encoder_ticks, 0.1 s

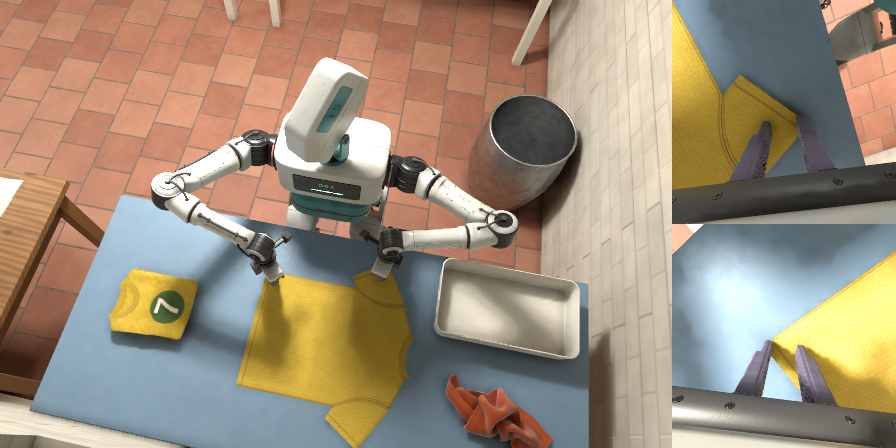R joints 112 38 -106 117 104 -80 -59, 384 -133 20, 1 0 -100, 71 71 0, 36. L joints 113 60 -103 138 -77 86 -28, 298 214 21, 0 0 -100, -97 24 0, 38. Torso joints 207. Base. Camera 826 152 1536, -40 -7 -91, -19 98 1
3325,2477,841,3380,3237,1134,1372,36,3333,2734,876,3623,1169,3031,1735,38,207,0,0,2048

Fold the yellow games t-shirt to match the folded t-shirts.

3325,2477,841,3379,3236,1135,1372,36,3332,2734,876,3623,1168,3031,1735,38,207,0,0,2048
